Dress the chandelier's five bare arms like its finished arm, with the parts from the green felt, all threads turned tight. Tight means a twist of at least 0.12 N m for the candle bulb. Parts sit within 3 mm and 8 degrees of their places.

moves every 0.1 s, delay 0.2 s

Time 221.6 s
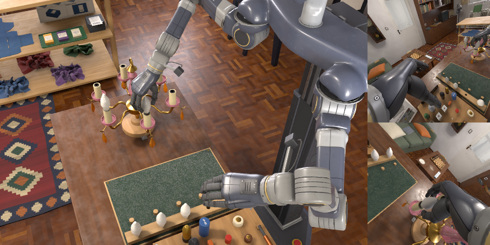C546 R464744506501600501425501434038t515520624i523573625m506573625r490539565l478539559e505679597 L526698383487591540599516495096t515512623i521394624m504394625r487393622l472396602e592720383

R500499501499465500500e497539501
R500500500500464500500i500496500m500495500e492553493
R501500500500466500500t500501500i500496500m500498500e489551485
R501500501500473500500t500499500i500496500m500501500e489535483
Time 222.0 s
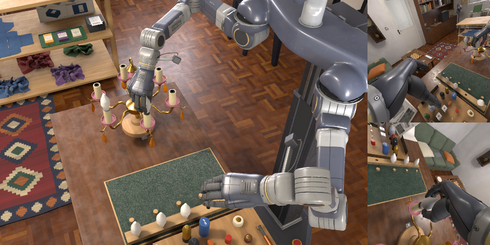C546 R464744506500600500468500405031t515524624i523570625m506569625r490540566l478539559e507689600 L526698383487591540599516495096t515512623i521394624m504394625r487393622l472396602e592720383

R501500501500483500500t500502500i500501500m500499500
R501500500500500500500t501511498i499496499m500494498r500500498l500500499
R501499501500517500500t501516496i499494498m500492497r500500497l501500497
R502499501500530500500t501511498i500496499m500496499r500500497e510486513
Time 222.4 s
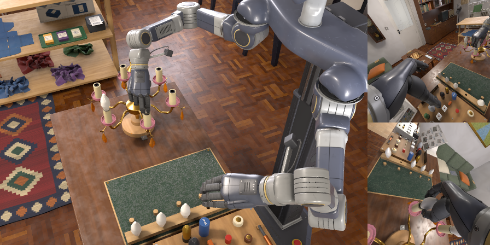C546 R464744506501600500501500400030t515524624i524569625m506568625r490540566l478539559e503705595 L526698382487591540599516495096t515512623i521394624m504394625r487393622l472396602e592720383

R501499500501538500500t501512497i500495499m500495498r500500497l501501497
R501499500501540501500t502515496i499493498m500493497r500500497e504487506
R501499500500540501500t502517495i499492498m500491497r500500497l500500498
R502499500500541500500t503520494i498490497m499490496r500500497l500500498
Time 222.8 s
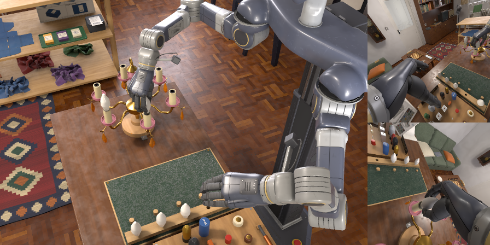C546 R464745506501600501455501411027t515526624i524568625m506567625r490540562l479540556e507700600 L526698383487591540599516495096t515512623i521394624m504394625r487393622l472396602e592720383

R501499500500542500500t503521493l500500498
R501499500500544500500m500489496r500501497l500501498
R501498500500547500500t503521494m500490497l500501498e470495466
R500498500501551500500
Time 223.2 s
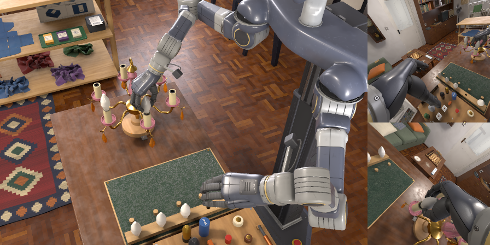C546 R464745506501600500411501455025t515527624i523567625m506567624r490540559l479540553e504697597 L526698383487591540599516495096t515512623i521394624m504394625r487393622l472396602e592720383

R500498500501554500500r499501499l500501499e465496445
R501499500501555500500e470482444 Le498501500
R501499500502554500500e477466446 Le497500501
R500499501502554500500r500502499e484461449
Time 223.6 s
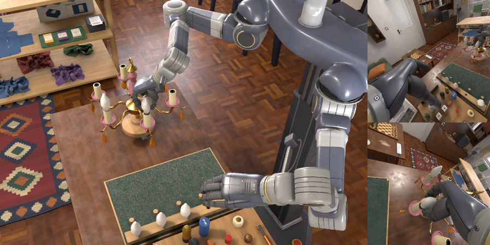C546 R464745506501600499405501532025t515526624i523567625m506566625r490541557l478541551e490696580 L526698383487591540599516495096t515512623i521394624m504394625r487393622l472396602e592720383

R500499501501555500500e492461455
R501499502501555499500e498463458
R501498501500546499500t501511497i500495499m500495498r500499500e501471467
R500498501500532500500t499500500i500499500m500500501e502480477
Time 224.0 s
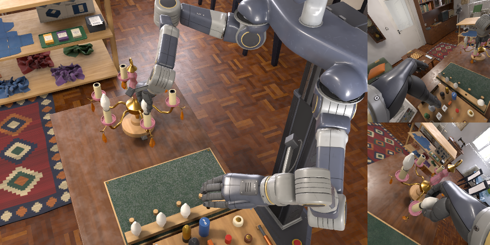C546 R464745506500600500459500591025t515526624i523567625m506566625r490543556l478542551e484680558 L527698382487591540599516495096t515512623i521394624m504394625r487393622l472396602e591720384

Rt500498500i500501500m500501500e504481485
R501498502500495499500t501497500i500503500m500502500
R501498501500476499500t501497500i500504500m500503499e504488504
R501500501500459499500m500503500e503495517
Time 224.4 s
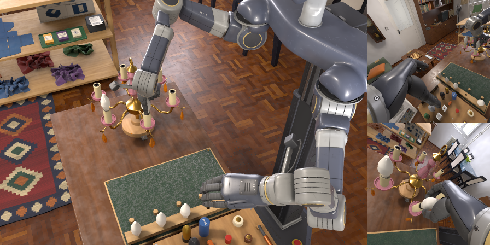C546 R464745506500600500495500600030t514523624i523568625m506568625r490542556l478542551e485669548 L526698382487591540599516495096t515512623i521394624m504394625r487393622l472396602e591720384

R501500502500449500500i499500500m500502500e501510533
R501500501499447500500t500499500i500501500m500502500r500499504l501498502e502521544
R501500501499447500500m500502500l501497503e507521549
R501500501499446500500r500499507l500498505e513522552
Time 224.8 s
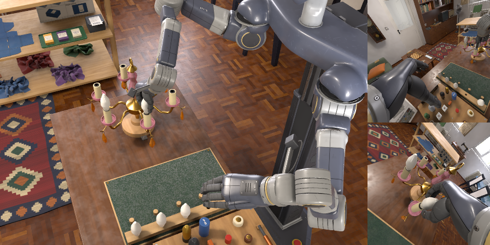C546 R464745506501600500435500576035t515521624i523571625m506571625r490542556l478542551e486668556 L526698382487591540598516495096t515512623i521394624m504394625r487393622l472396602e591720384

R501499501499446500500i500501500
R501499501499447500500r500500504l500500502
R502500501499450500500r500500502l501500502
R501500501499455500500r500500502e528502535
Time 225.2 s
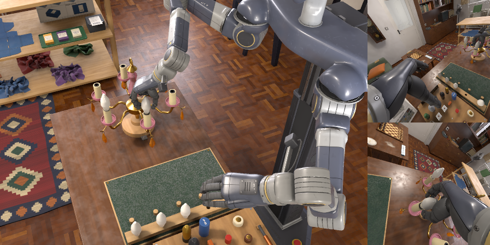C546 R464745506501600500400501504037t515521624i523573625m506573625r490540564l478539556e492676579 L526698383487591540599516495096t515512623i521394624m504394625r487393622l472396602e591720384

R501500501499459500500l501500502
R500500501499463500500
R499500501499466500500l500500501
R500499501499467500500m501500500l500500501
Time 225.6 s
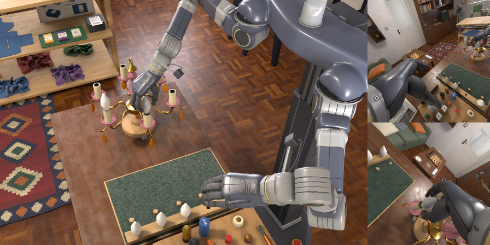C546 R464745506500600501420501440037t515521624i523573625m506573625r490541566l479539559e504677596 L526698383487591540599516495096t515512623i521394624m504394625r487393622l472396602e591720384

R500499500499466500500t500505500i500496500m501496500
R500499500499464500500e496546500
R500500500500463500500m500495500e491558491
R500500501500468500500t500499500i500497500m500495500e489548484
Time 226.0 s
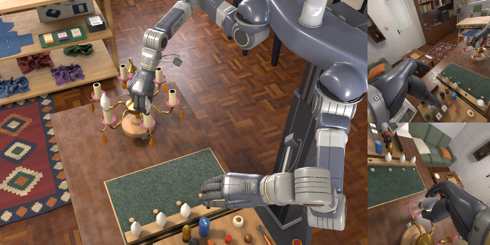C546 R464744506500600500460500408033t515523624i523571625m507571625r490541566l479539560e507685600 L526698383487591540599516495096t515512623i521394624m504394625r487393622l472396602e591720384

R501500500500475500500i500496500m499500500
R502500500500485500500t500502500i500501500m500499500
Rt501512498i500497499m500495498r500500499l500501499
R502499501501499500500t501518495i499494498m500492497r500500497l501500497
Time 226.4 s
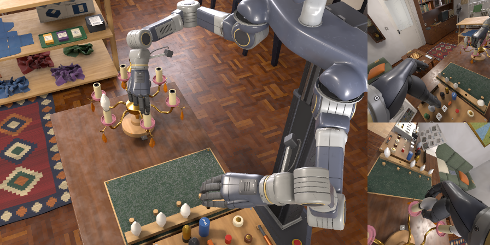C546 R464745506501600499503499400030t515522624i523568625m506568625r490541566l479539560e503704596 L526698383487591540599516495096t515512623i521394624m504394625r487393622l472396602e591720384

Rt501514497i499495499m500494498l501500497
Rt501515496i499494499m500492497r500500497l501500497
R501499500500506500500r500500497l500500497
R501499500500514501500r500500497
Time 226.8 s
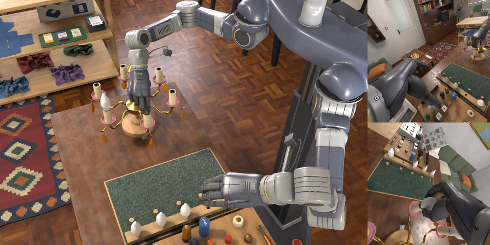C546 R464745506501600500505500400027t515526624i523568625m506567625r490540563l479539557e502704595 L526698383487591540599516495096t515512623i521394624m504394625r487393622l472396602e591720384

R501499501500525501500r500500497l500500498
R501499501500535500500r500501497l500501498
R501499500500540500500
R501499500500541500500t502516496i499494498r500501498l500501498
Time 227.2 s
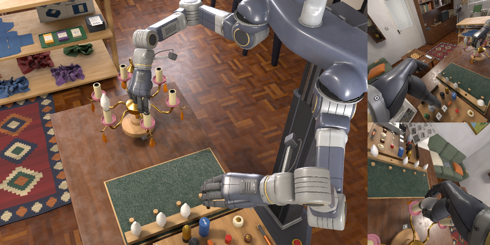C546 R464745506501600500477500403026t515526624i523568625m507567625r490540560l479539554e505703598 L526698383487591540599516495096t515512623i521394624m504394625r487393622l472396602e591720384

R501499501500540500500t502518495i499493498m499491497r500501498
R501499500500541500500t503522494i499491498m499489496l500501499
R501499500500543500500r499501499
R501499500500546500500t503522493i499490497m500488495r499501499l500501499
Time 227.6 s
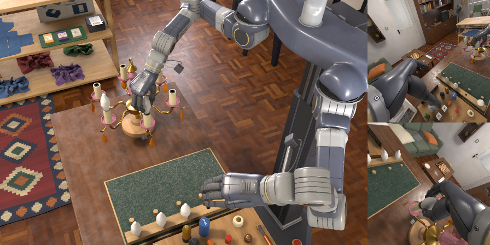C546 R464745506501600500425501434026t515526624i523568625m506567625r490542557l478541551e506696600 L526698383487591540599516495096t515512623i521394624m504394625r487393622l472396602e591720384

R500499500500550500500t502522493m500488496e466496458
R500499500501553500500
R501499500501554500500e468494446
R501499501501554499500e474475446 Le499499501
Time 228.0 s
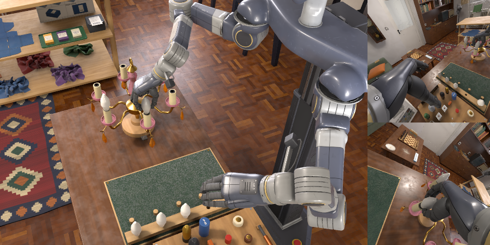C546 R464745506501600499400501501025t515526624i524567625m507567625r490543556l478542551e496695588 L526698383487591540599516495096t515512623i521394624m504394625r487393622l472396602e591720383

R501499501501554499500e481461447 Le503499499
R501499501501555500500e489459450
R501499501501555499500e495464455
R501499502501552499500t502517496i499493499m499491497e499470461
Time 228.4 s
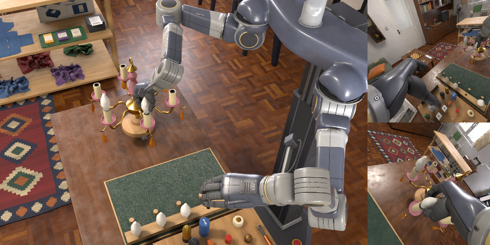C546 R464745506500600499433501574025t514526624i524567624m507567625r490543556l478542550e485686565 L526698382487591540599516495096t515512623i521394624m504394625r487393622l472396602e592720383

R500498502500539499500t501506499i500497500m500497499e502475472
R501498501500523500500t500499500i500501500m500501500e504480482
R501498501500504500500t500498500i500502500m500502500e505482490
R501499501499486500500t500497500i500503500m500503500e504487499
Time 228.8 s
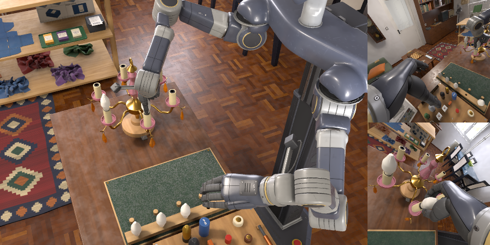C546 R464745506500600500494500600027t514525624i524567625m506567625r490543556l478542550e484672549 L526698382487591540599516495096t515512623i521394624m504394625r487393622l472396602e592720383

R501499502499467499500t500497500i500504500m500503500e502496513
R501500502500453499500m500503500e501506527
R501500501500447500500i500501500m500503500r500498502l500499501e501515538
R501500501499446500500t501499500r500498506l501498505e504522546
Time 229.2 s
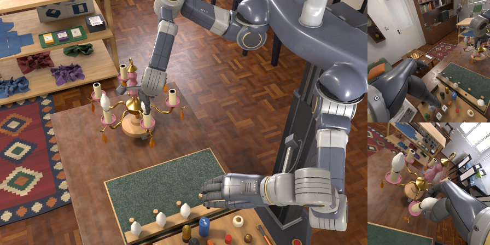C546 R464745506501600500462500593034t514522624i524571625m506571625r490543556l478542550e486666550 L526698382487591540599516495096t515512623i521394624m504394625r487393622l472396602e592720383

R501500501499447500500i500501500r500500505l501499504e509524552
R501500501499447500500r500500503l500500504e516523554
R501500501499446500500r500500502l500499504e524524556
R501500501499447501500r500500502l501499504
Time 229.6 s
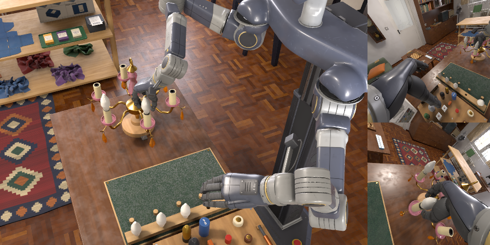C546 R464745506501600500406501535037t515521624i524572625m506573625r490541561l478540555e488674570 L526698382487591540599516495096t515512623i521394624m504394625r487393622l472396602e592720383

R501499501499452501500r500500502
R501500501499457500500r500500502e526501530
R501501501499460499500r500500502l500500501
R500500501499463499500
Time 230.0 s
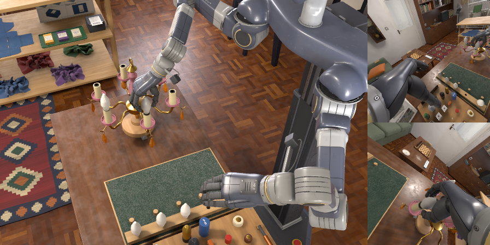C546 R464745506500600501409501459038t515521624i524573625m506573625r490541564l479539559e500681592 L526698383487591540599516495096t515512623i521394624m504394625r487393622l472396602e592720383

R500499500499465500500
R500499500499465500500t500505500i500496500m500495500r500499501
R500499501499465500500e498539500
R500499501499464500500t500505500i500496500m500495500e494553493
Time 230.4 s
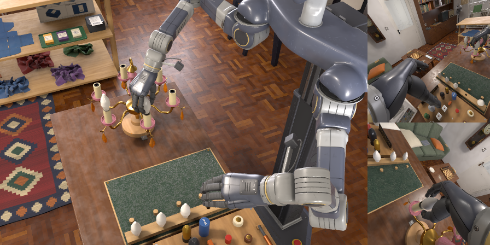C546 R464745506500600501445501416037t515521624i524573625m506573625r490541565l478539560e506683600 L526698383487591540599516495096t515512623i521394624m504394625r487393622l472396602e592720383

R500500500499466500500t500499500i500496500m500495500e490550485
R501500500500473500500t500499500i500496501m500499500e489532483
R501500500501485500500t500505499i499500500m500498499
R502500501501502500500t501514497i499496499m500495498r500500498l500500498
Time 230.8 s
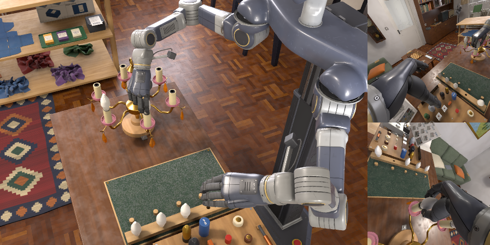C546 R464745506500600499493499400030t515523625i524568625m506567626r490540566l479539560e505702597 L526698383487591540599516495096t515512623i521394624m504394625r487393622l472396602e592720383

R502500501500518500500t501521494i499492497m500491496r500500497l501500497
R502499501500531500500t502521494i499491497m499490496r500500497
R501499500500539500500t503522493i498490497m499489496r500500497l501501497e508483511
R501499500500541500500i498490497r500500497e504487506
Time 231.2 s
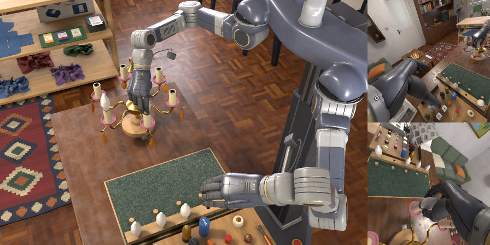C546 R464745506501600500482500402026t514526624i524567625m507567625r490540564l479539557e505705597 L526698383487591540599516495096t515512623i521394624m504394625r487393622l472396602e592720383

R502498500500540500500r500500497l500500498
R501499500500540500500r500501497l500500498
R501499500501542500500
R501498500501545501500r500501497l500501498
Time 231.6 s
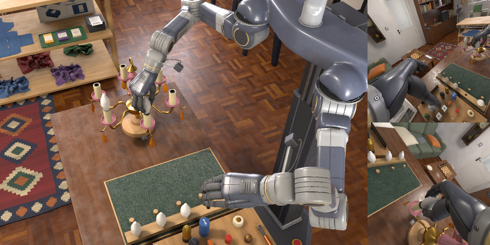C546 R464745506501600500429501430025t515527624i523567625m506567625r490540560l479540555e507700600 L526698383487591540599516495096t515512623i521394624m504394625r487393622l472396602e592720383

R501498500501548501500e468495464
R500498500500551500500
R500499500501553500500r500501499l500501499e466492447
R501499500501554500500e470474446
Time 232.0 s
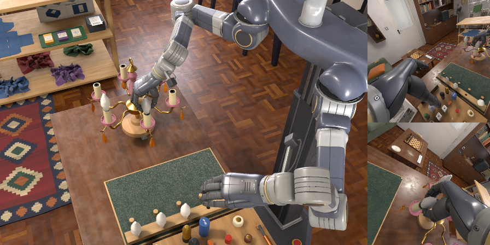C546 R464745506501600499400501493025t515527624i523567625m506566625r490541557l478541552e497699590 L526698383487591540599516495096t515512623i521394624m504394625r487393622l472396602e592720383

R500499500501555500500e477460446 Le500499500
R500499501502555500500r499501499e484458449
R500498501502554499500e492461453
R500498502501554499500t503521494i499491498e498464459
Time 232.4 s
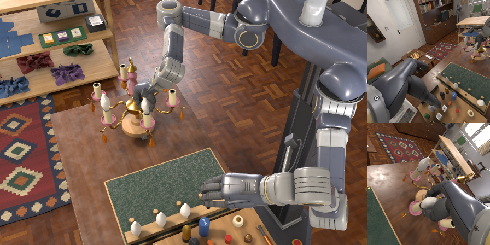C546 R464746506500600499427501569025t514526624i523567625m506566625r490542556l478542551e485689568 L526698382487591540599516495096t515512623i521394624m504394625r487393622l472396602e592720383

R501498502500546500500t501510498i500496499m500495499e501473469
R500498502500531500500t500499500i499500500m500501500r501500500e502480478
R500498501500512499500t500498500i500502500m500501500e504480486
R501498501500493499500t501498500i500503500m500503500
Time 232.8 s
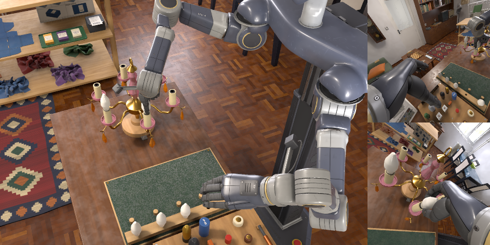C546 R464746506500600500491500600026t514526624i524567625m506567625r489542556l478542551e484674551 L526698382487591540599516495096t515512623i521394624m504394625r487393622l472396602e592720383

R501498501500474500500t501497500i500504500m500503500e505486505
R501499502500458500500m500503500e504493519
R502500502500449499500i500501500e501510534
R501500501499446499500t500499500m500502500r500499502l500499501e502521544
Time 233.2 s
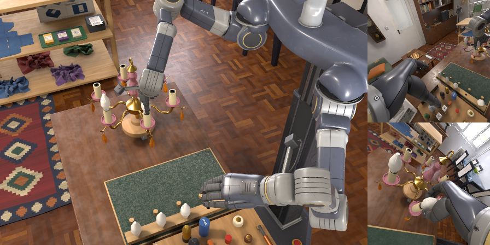C546 R464745506500600500470500595033t514522624i523571625m506570625r491542556l478542551e486667549 L526698382487591540599516495096t515512623i521394624m504394625r487393622l472396602e592720383

R501500501499446500500i500501500l500500503e507523550
R501500501499447500500r499498506l500499504e514523554
R501500501499447500500t501499500m501501500r499499504
R501500501499447500500l501498504
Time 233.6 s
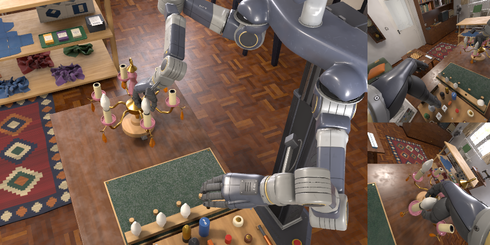C546 R464745506501600500409501542036t514521624i523572625m506573625r491541558l478541553e487673567 L526698383487591540599516495096t515512623i521394624m504394625r487393622l472396602e592720383

R501499501499450501500r500500502e531503546
R501499501499456500500l501499503
R501500501499460499500r500500502
R500500500499463500500r500500502e516502517
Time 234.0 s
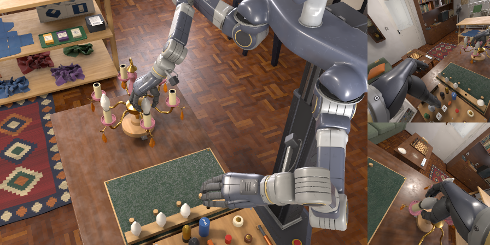C546 R464745506500600501406501466038t515520624i523573625m507573625r490540563l479539558e499677590 L526698383487591540598516495096t515512623i521394624m504394625r487393622l472396602e592720383

R499500500499466500500r500500502l500500501
R499500501499467499500t500501500i500499500m500498500r500500502
R500499501499466500500t500504500i500496500m500495500e502532507
R500499501499464500500m500495500e497549501
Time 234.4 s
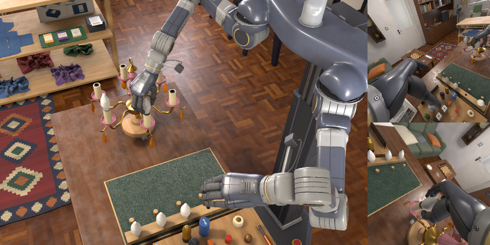C546 R464745506501600501439501421038t515520624i523573625m507573625r490540565l479539559e506679599 L526698382487591540599516495096t515512623i521394624m504394625r487393622l472396602e592720383

R500499501499464500500t500504500i500496500m500495500e491556490
R501500500500469500500t500499500i500496500m500496500e489546484
R502500500500476500500t500501500i500499500m500498499
R502500501500485500500t500510498i500496499m500495498r500500498l501500499
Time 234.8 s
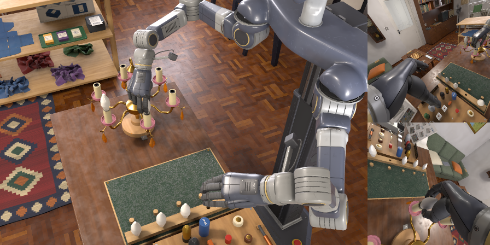C546 R464745506501600499487500401030t515524624i523569625m507568626r490540566l478539560e505698599 L526698383487591540599516495096t515512623i521394624m504394625r487393622l472396602e592720383

Rt501520495i499493498m499492497r500500497l501500497
R501499501t502523493i499490497m499490496r500500497
Rr500500497l501500497
Rt502521494i499489497m500488496r500500497
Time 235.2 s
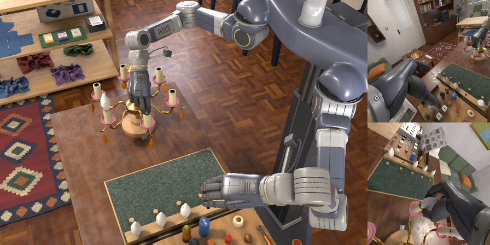C546 R464745506501600500506500400026t515526624i524567625m506567625r490540564l479539558e503704595 L526698382487591540599516495096t515512623i521394624m504394625r487393622l472396602e592720383

Rr500500497l501500498
Rr500500497l500500498
R502498499
Rr500501497l500501498
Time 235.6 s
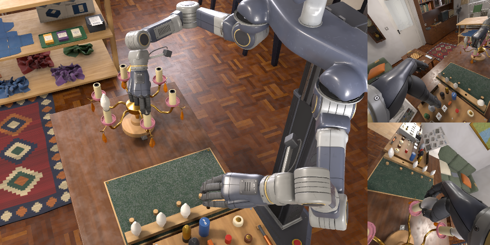C546 R464746506501600500505500400025t516526624i524567625m506566625r490540560l479539555e503704595 L526698383487591540599516495096t515512623i521394624m504394625r487393622l472396602e592720383

hold
hold
R502498500500508500500t501522493r500501499l500501499
R502498500500518500500
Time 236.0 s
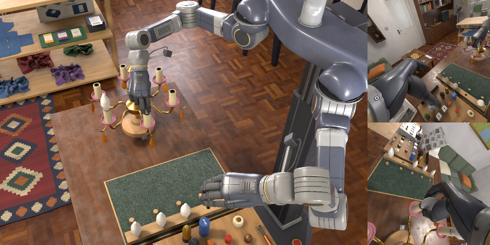C546 R464745506501600500505500400025t516526624i524566625m506566625r490541557l479540552e502704595 L526698383487591540599516495096t515512623i521394624m504394625r487393622l472396602e592720383

R502498500500528501500
R501498500500536501500r499501499l500501499e509482512
R501498500500539500500e505482508
R501498500500539500500
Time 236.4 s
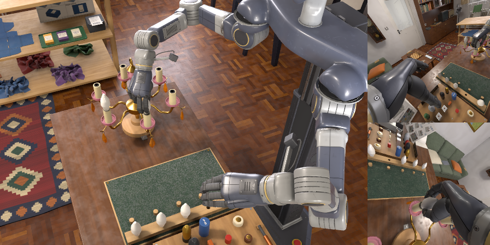C546 R464745506500600500473500404025t514526624i524566625m506566625r490541557l478541552e506703598 L526698383487591540599516495096t515512623i521394624m504394625r487393622l472396602e592720383

R502499500500539500500
R502499500500540500500
R501498500500543500500
R501498500501546500500t504522493r500501500
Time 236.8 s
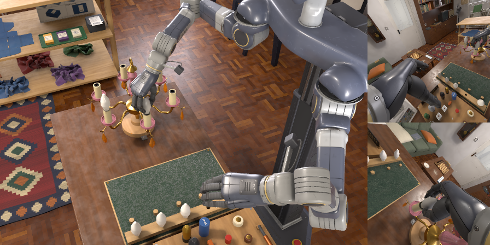C546 R464746506500600500423500436025t514526624i524566625m506567625r490542556l478542551e506696600 L526698383487591540599516495096t515512623i521394624m504394625r487393622l472396602e592720383

R501498500501550500500
R501498500501553500500e465501448
R501499500501554500500e468489445
R501499500501554500500e474472445
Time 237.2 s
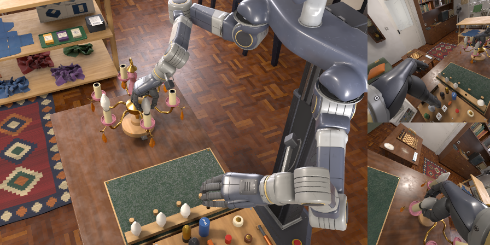C546 R464746506501600499400501503025t515526624i524566625m506566625r490543556l478542551e495696587 L526698383487591540599516495096t515512623i521394624m504394625r487393622l472396602e592720383

R501498500501555499500e482462448
R501499501501555499500e489462449
R501498501501555499500e495466454
R501498501501551499500t502516496i498493498m500492497e500468462
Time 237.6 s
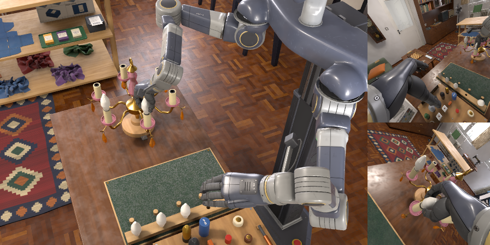C546 R464746506500600499435501576025t515526624i524566625m506566625r490543556l478542551e485685565 L526698383487591540599516495096t515512623i521394624m504394625r487393622l472396602e592720383

R501498501501538499500t500505499i499498499m500498499e503474472
R501498500500522499500t500499500i500501500m500501500e504481482
R502498501500503500500t500498500i501502500m500502500e504484491
R502498501500484500500t500497500i500502500m500502500e504487500
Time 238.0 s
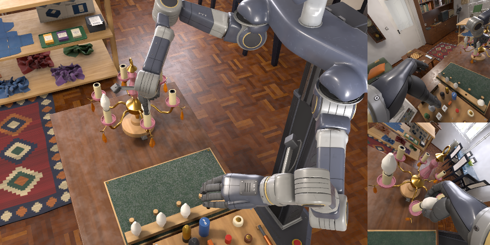C546 R464746506500600500494500600027t514525624i524568625m506568626r490543556l478542551e484672549 L526698382487591540599516495096t515512623i521394624m504394625r487393622l472396602e592720383

R501499501500465499500t500496500i500503500m500503500
R501500502500452499500i500503500m500503500e501505528
R501500501499447499500i500501500m500503500r500499501l500499501e500519541
R501500501499447500500i500501500r500499504e503525548
